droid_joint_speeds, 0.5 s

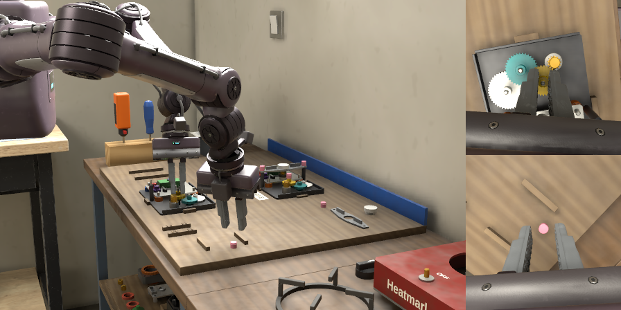R joints 107 64 -123 109 -56 4 -101, 476 -262 72, 15 21 -97, 82 -58 0, 25. L joints 99 32 -116 113 -48 4 -106, 405 19 62, -3 -34 -94, -100 8 0, 10. Torso joints 726. Base. Camera 222 -1383 487, 21 95 -24, 98 -22 -1

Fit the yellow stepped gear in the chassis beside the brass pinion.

[-0.06, -0.02, -0.01, -0.02, 0.05, -0.03, -0.01, 0.78, -0.01, 0.00, 0.00, -0.01, 0.00, 0.00, 0.00, 0.82, 0.000, 0.000, 0.000, 0.000]
